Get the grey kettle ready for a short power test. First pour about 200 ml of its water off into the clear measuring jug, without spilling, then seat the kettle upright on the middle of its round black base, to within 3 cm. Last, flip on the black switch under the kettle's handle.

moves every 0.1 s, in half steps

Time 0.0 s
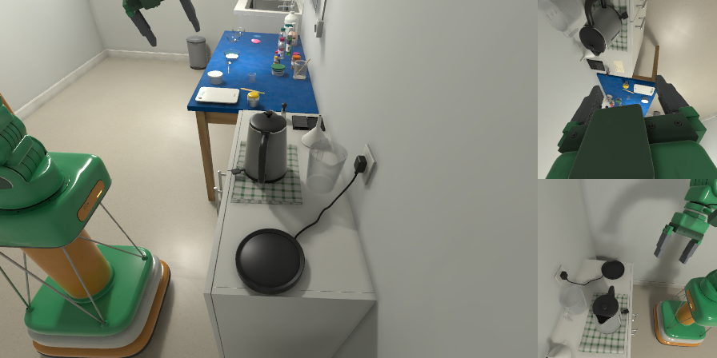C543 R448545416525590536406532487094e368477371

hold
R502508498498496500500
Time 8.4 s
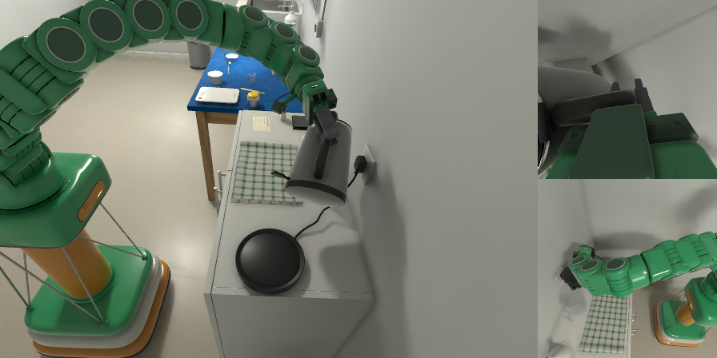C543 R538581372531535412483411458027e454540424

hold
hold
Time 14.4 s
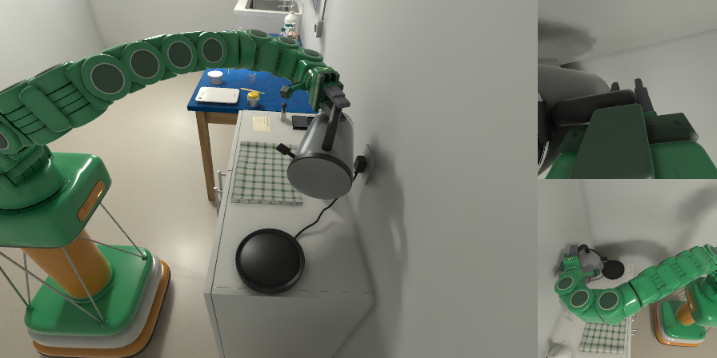C543 R544571384528506404497400493027e461558433

R484512465518502493500
R477516453525504489500
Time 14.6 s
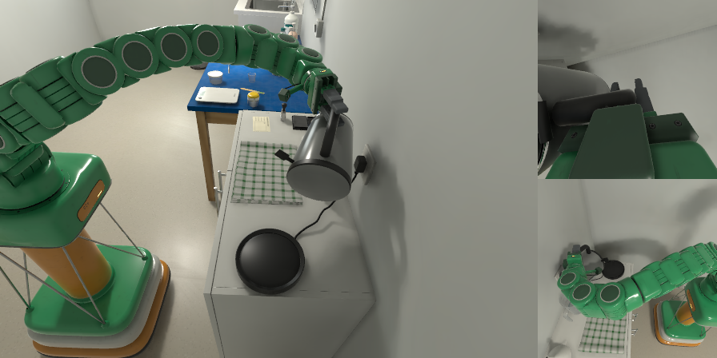C543 R542573381528513405493401484027e459553430

R469524446529504488500
R465524444531504488500
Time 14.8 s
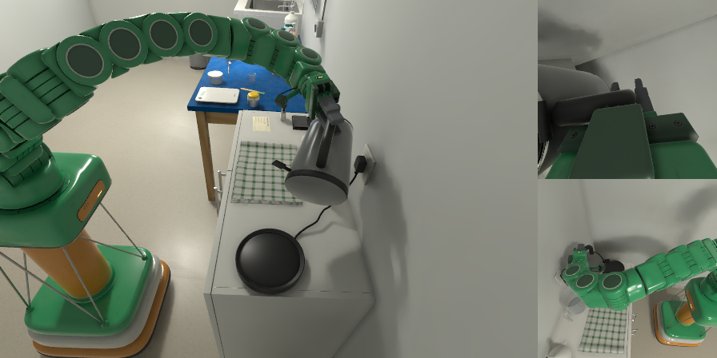C543 R539577375528522407487404473027e456547427

R461524442531506488500
R459524442531506486500
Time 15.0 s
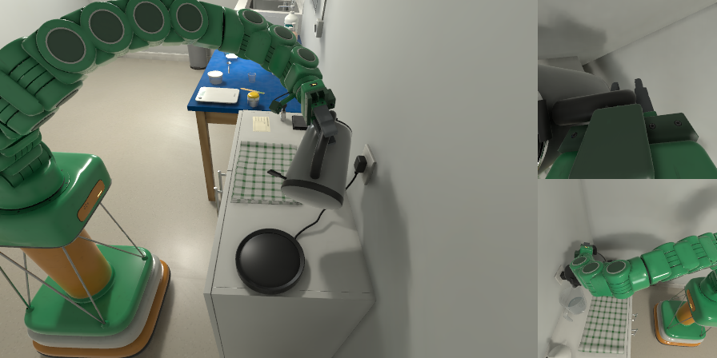C543 R537579370528530409484408465027e452539423

R455528439533506486500
R449526435535506486500
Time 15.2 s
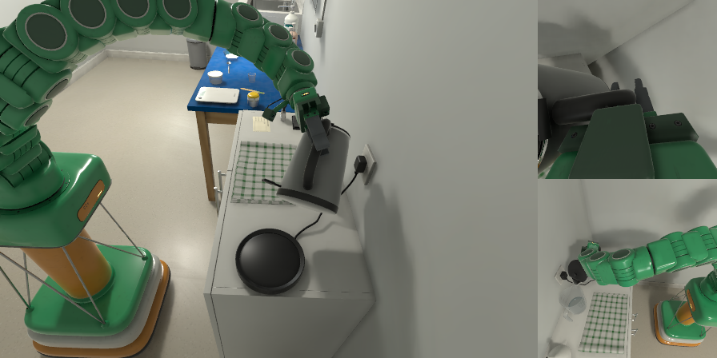C543 R532583363528538412478414455027e449533419

R448528433535506484500
R444528429533508484500
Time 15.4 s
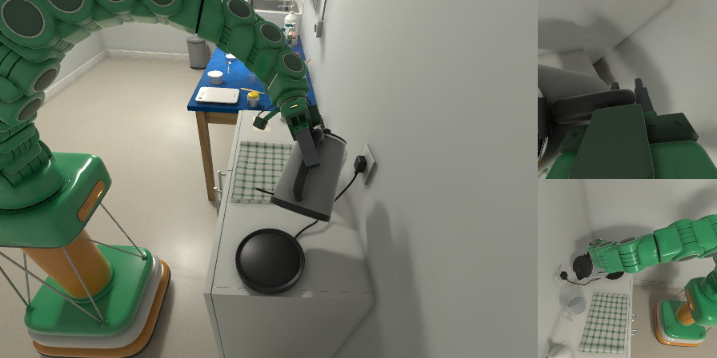C543 R525587354529550418471423443027e444527414

R442532427533508482500
R440530425535508480500
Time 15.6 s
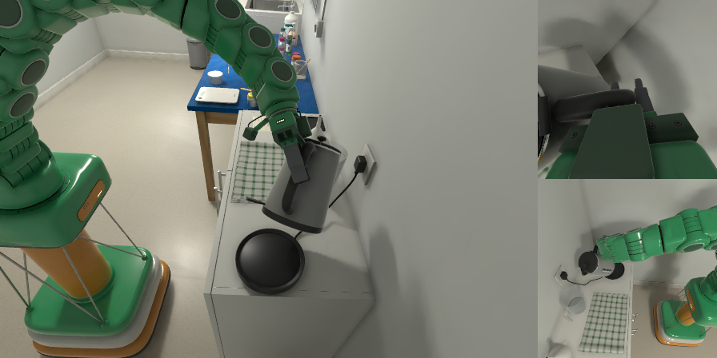C543 R519591345530557423464432436027e440522407

R442532427535506482500e455450407
R442534427535506482500e455456401
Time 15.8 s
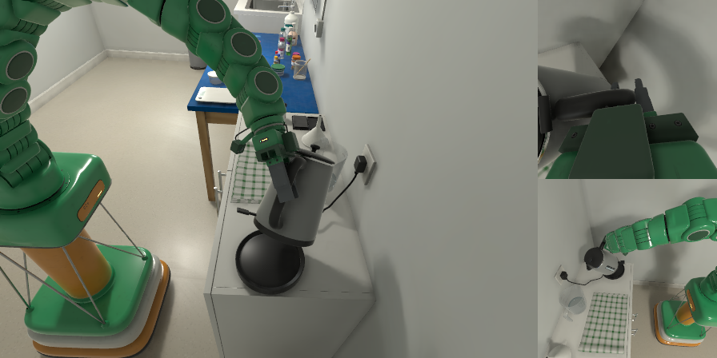C543 R513596337533564430459443429027e436518398

R444538429535506482500e455470403
R450542429533504480500e461484406
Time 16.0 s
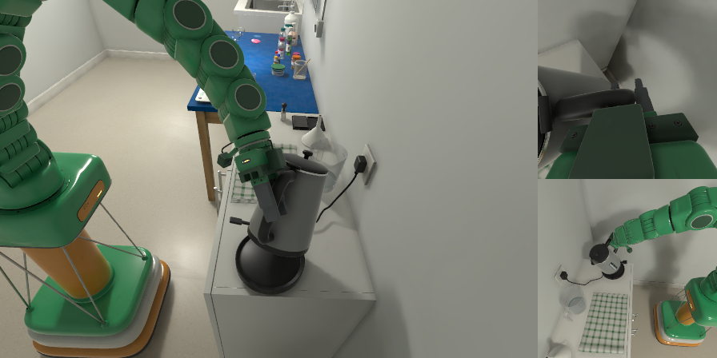C543 R509599331536568436455453424027e431515388

R453548435531504480500e465492406
R463546450529504482500e473500412
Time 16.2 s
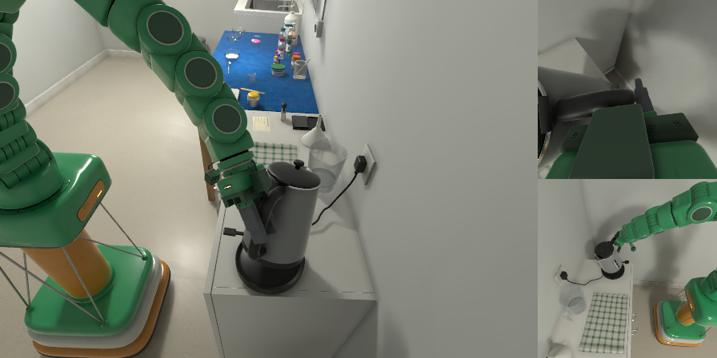C543 R502606322542573446451468419027e428514379

R474544465527504485500e482506423
R485530479521502489500e487506441
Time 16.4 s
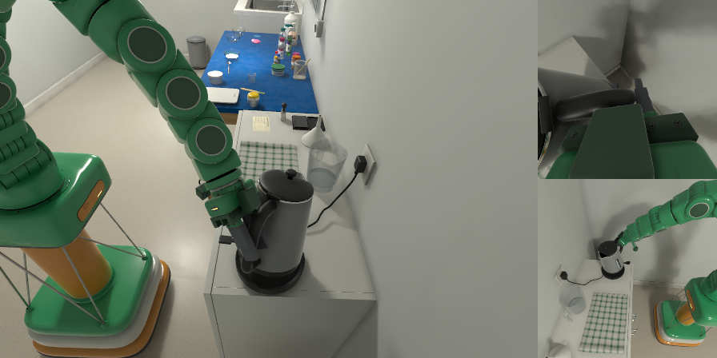C543 R500611318544575450449475418027e427515372

R493518490515500491500e490504459
R494506496510500495500e492500471
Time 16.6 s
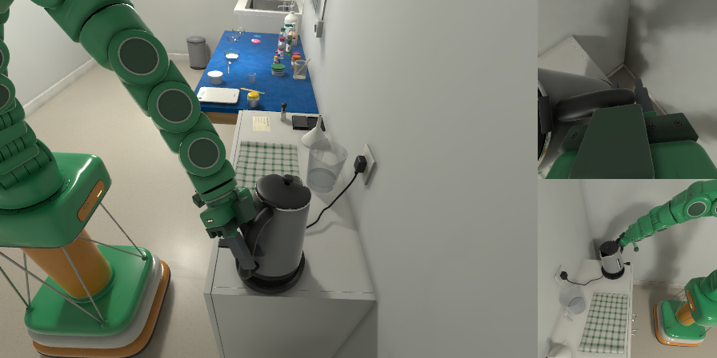C543 R499615316546576454448482417027e426516370

R498498502e491496479
Re491494481
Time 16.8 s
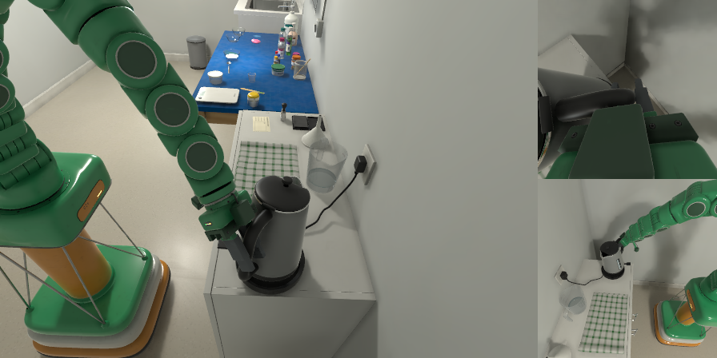C543 R498615316546576455448482417027e426517369

hold
R500496502510500495500
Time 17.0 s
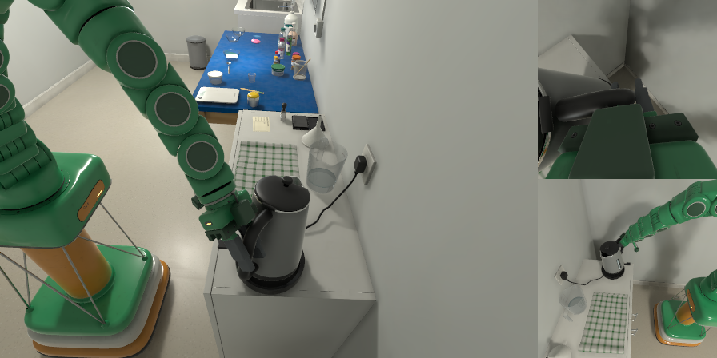C543 R498615316546576455448482417027e426517369

R500504502512500493500
R500514502512500493500
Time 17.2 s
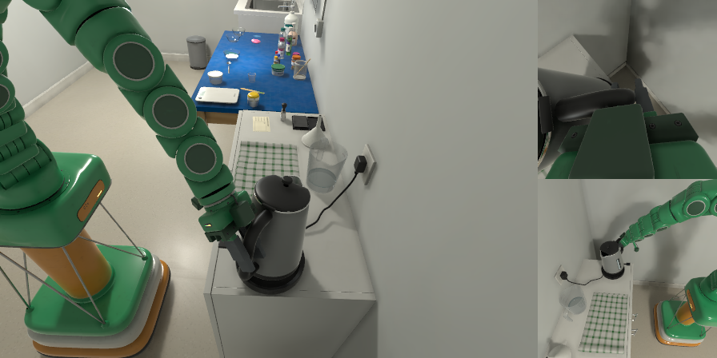C543 R498616316547577456448484416027e426517367

R498520500510500495500
R496524500510500495500
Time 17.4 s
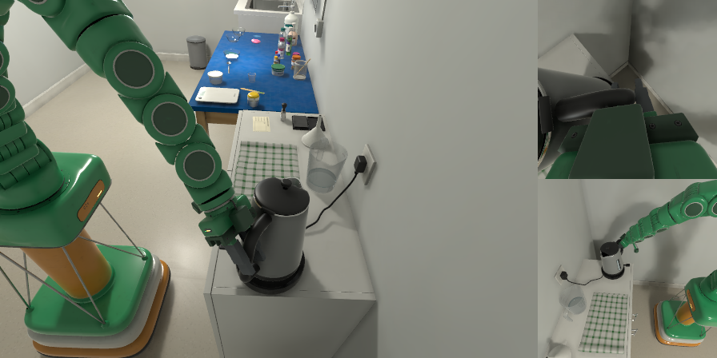C543 R498619316548577458448487416027e427518367

R496524498510500495500
R496524496512500493500
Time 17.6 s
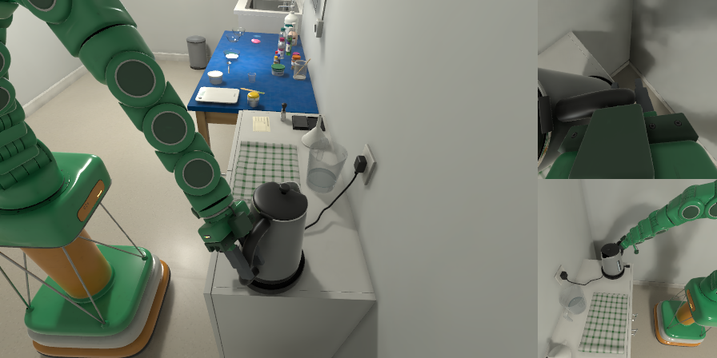C543 R498623315549577459448489416027e428521367

R494522494512500493500
R492520494512500493500
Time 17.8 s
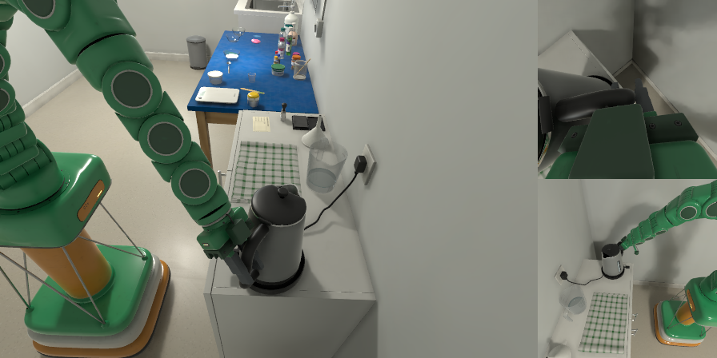C543 R498625315550577462447493415027e428522364

R494516496508500494500
R494512496506502498500
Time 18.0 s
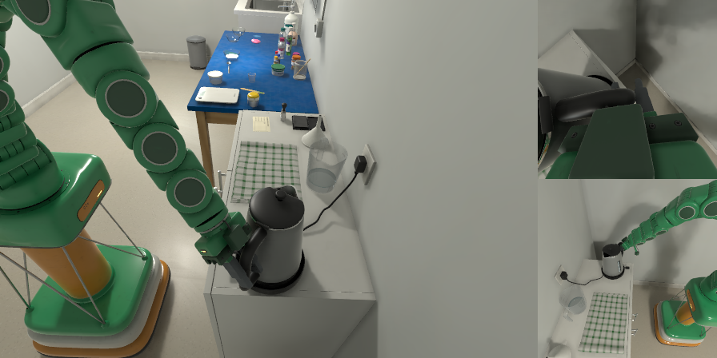C543 R498628314553577465448498415027e428523361

hold
hold
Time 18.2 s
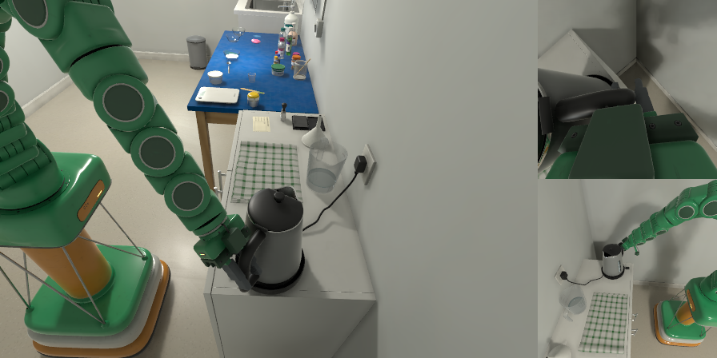C543 R497628314553578466447499415027e428524360

R498494500502500498500
hold
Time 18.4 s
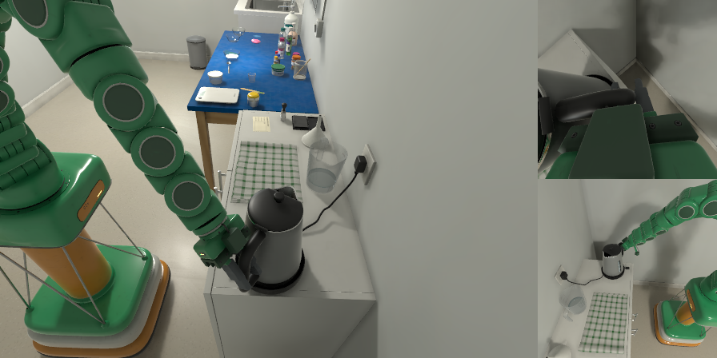C543 R497628314553578466447499415027e428523360

R500494502
hold
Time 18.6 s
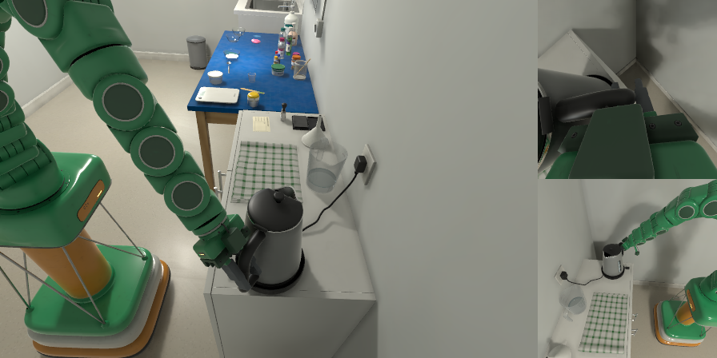C543 R497628314553578466447499415027e428523360

R498494500502500498500
R498494500
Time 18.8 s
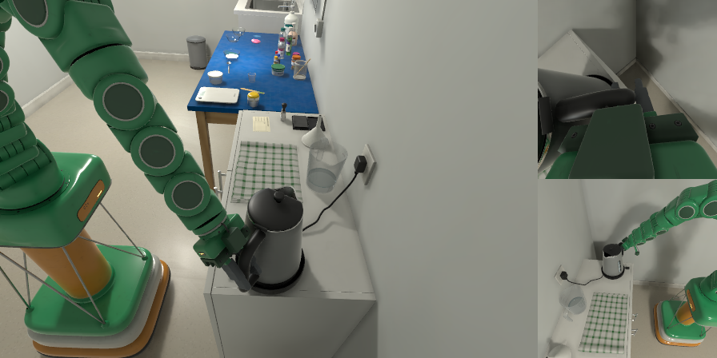C543 R497628314553578466447498415027e428523361

hold
hold
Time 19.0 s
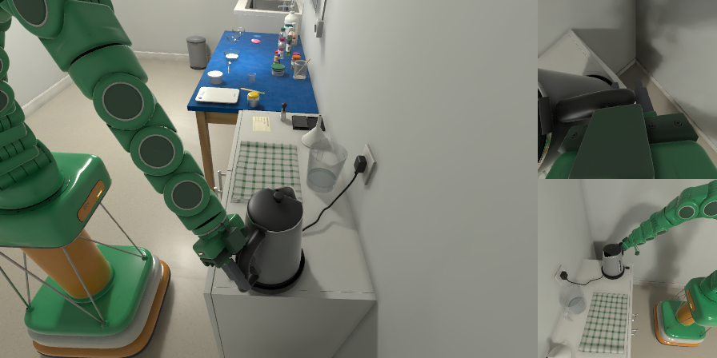C543 R497628314553578465447498415027e428523361

R498494500502500498500
hold
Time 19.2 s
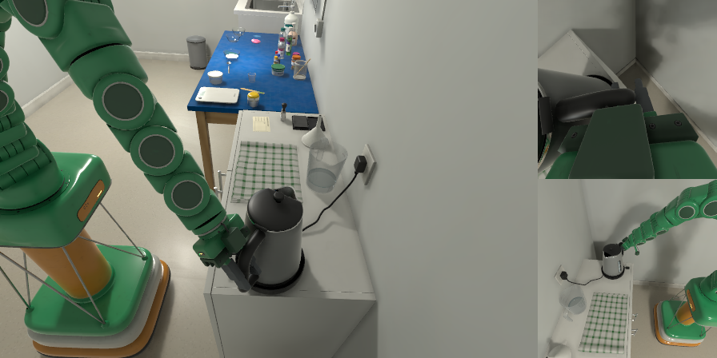C543 R497628314553578465447498415027e428523361

hold
hold
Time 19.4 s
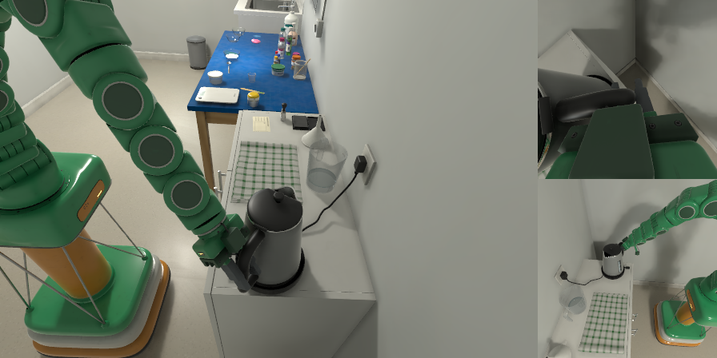C543 R497628313553578465447498415027e428523361

hold
R500500502500500500523
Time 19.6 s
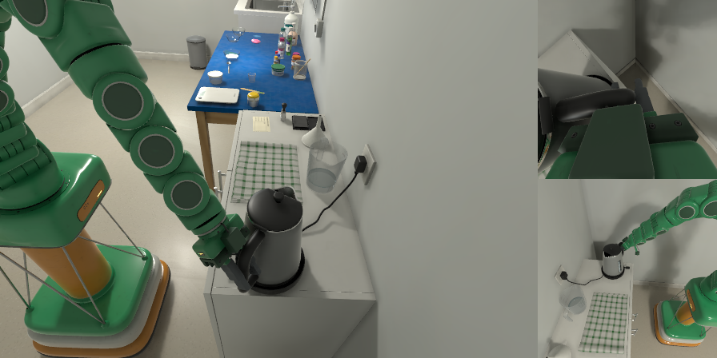C543 R497628313553578465447498415027e428523361

hold
hold
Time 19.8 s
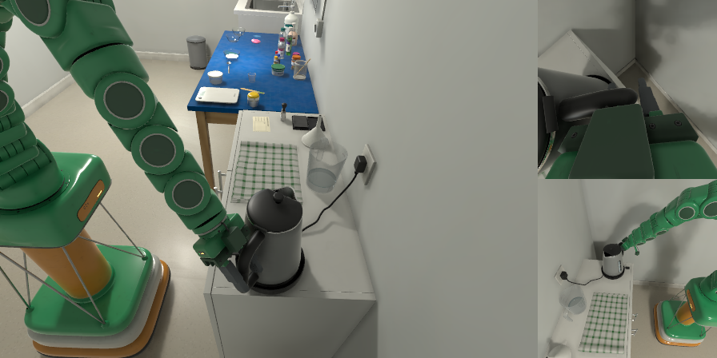C543 R497628314553577465447497415038e428523361

hold
R494502504
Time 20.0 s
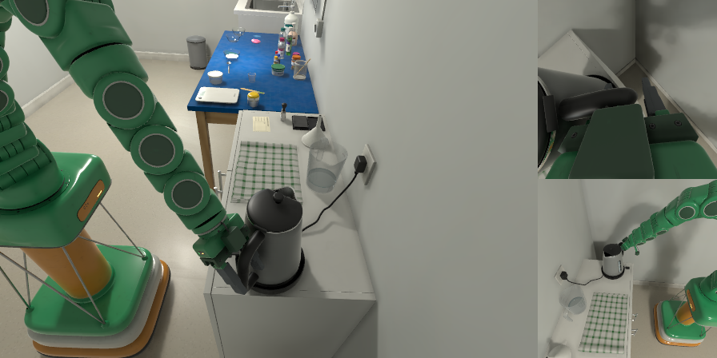C543 R497628314553577465447498415050e428523361

R483502511
R467498524500498502497
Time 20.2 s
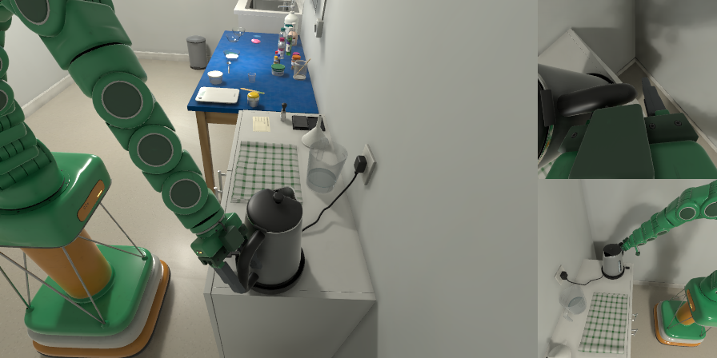C543 R496628314553578465447498415050e427523363

R444492541
R433502560502494500475
